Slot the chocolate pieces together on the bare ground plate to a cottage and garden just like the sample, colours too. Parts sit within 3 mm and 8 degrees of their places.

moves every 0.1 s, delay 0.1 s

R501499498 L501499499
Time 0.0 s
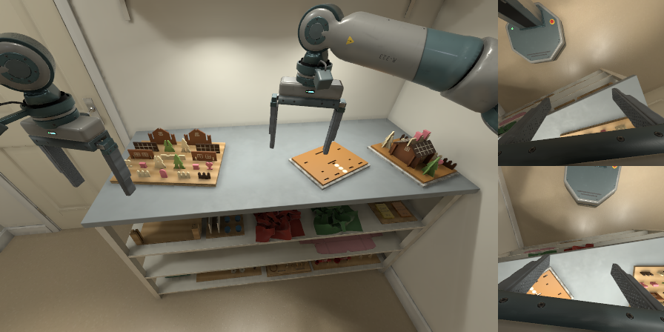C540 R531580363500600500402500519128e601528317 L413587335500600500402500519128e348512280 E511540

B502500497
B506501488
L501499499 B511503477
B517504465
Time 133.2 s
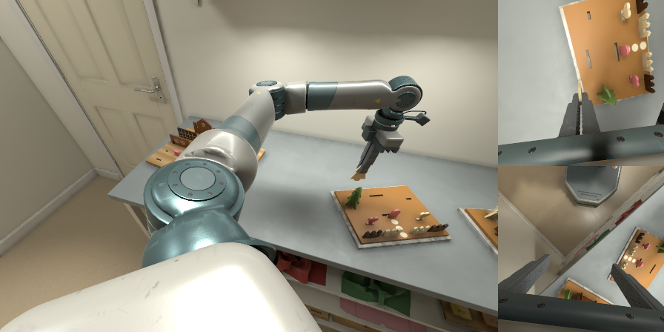C542 R628578274500600500464500593128e626527190 L596622375499600499501499400005e510566390 E569543

L570502480501495499500
L570503480501496499500
L570505480501496499500
L565509481501497499500
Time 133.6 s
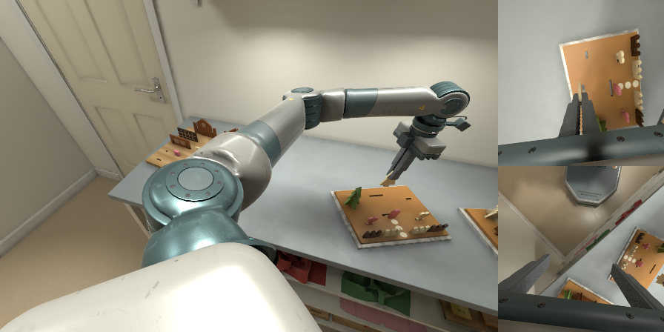C542 R627578274500600500464500593128e626527190 L620624369499600499507499400005e533566380 E569543

L556514484501497499500
L540516488
L523517494
L509514498
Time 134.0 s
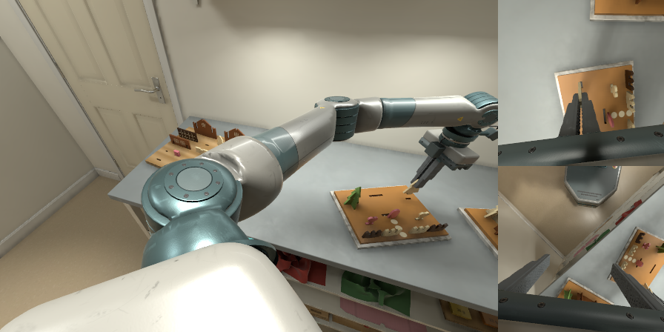C542 R627579274500600500464500593128e625527190 L637628364499600499510500400005e551566367 E569543

hold
L499503500
hold
hold
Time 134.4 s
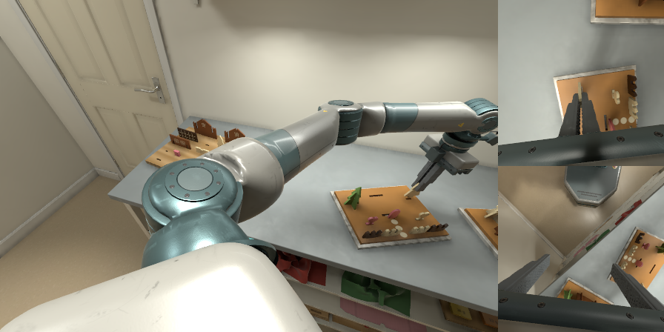C542 R627578274500600500464500593128e626527190 L639631364500600500510500400005e553568365 E569543

hold
L499499498
L499500498
L498502498
L498504498
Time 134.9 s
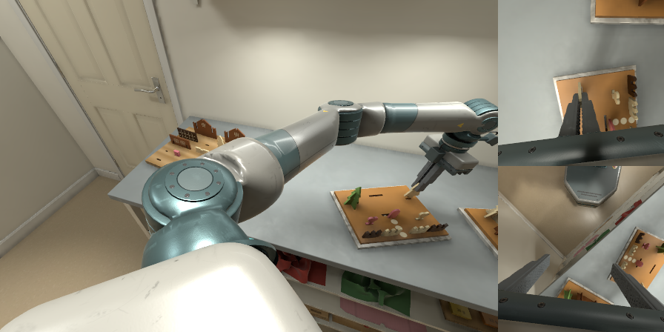C542 R627578274500600500464500593128e626527190 L639632364500600500510500400005e553568365 E569543

L498505498
L499506498
L499506499
L499506499
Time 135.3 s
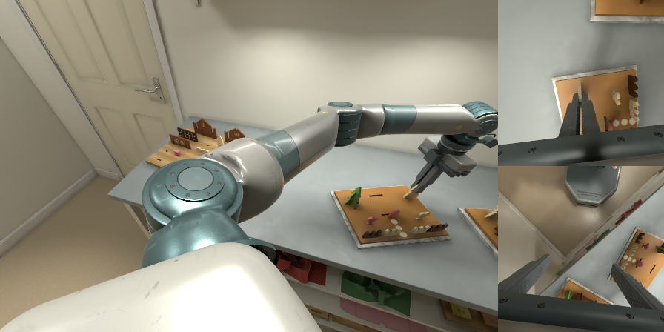C542 R627578274500600500464500593128e626527190 L639633364500600500510500400005e553569365 E569543

L499506499
hold
hold
hold
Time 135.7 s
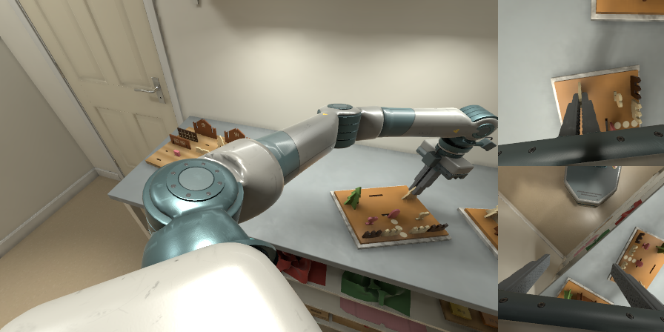C542 R627578274500600500464500593128e626527190 L639636364500600500510500400005e553570365 E569543

L499500498500500500513
hold
hold
hold
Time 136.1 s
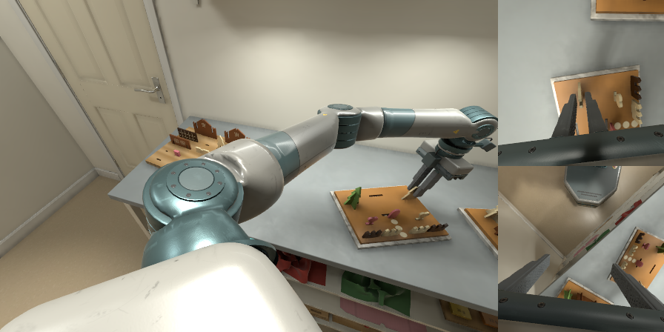C542 R627578274500600500464500593128e626527190 L639636364500600500510500400018e553570365 E569543

L499493499
L499483499
L495472501
L486463504
